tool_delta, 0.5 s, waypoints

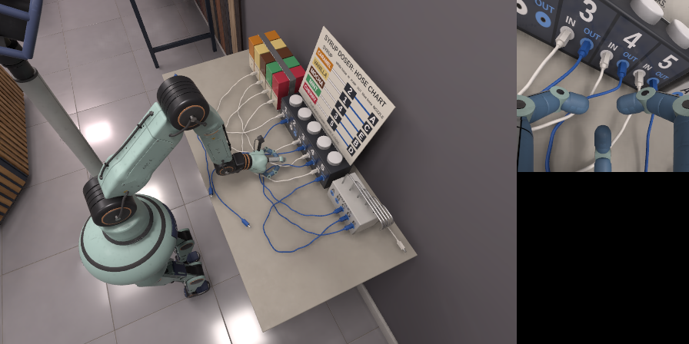R 82 999 616, 83 46 30, 35 -2 -94, 32, tips 0 -24 133, 21 12 133, -21 12 133. Base. Camera 1086, 0 87 49, 100 1 0

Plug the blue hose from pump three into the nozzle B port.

R460542429442460499499t500500500i500500499m500500500 B500500500
